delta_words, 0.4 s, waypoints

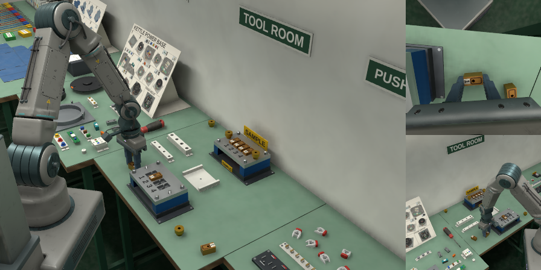R -242 918 1266, 0 100 0, -69 0 73, 38. Base. Camera 943, 0 53 85, 100 0 0

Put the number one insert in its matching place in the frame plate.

R right 14 up 63 near 20 cw 17 close 10 B500500500
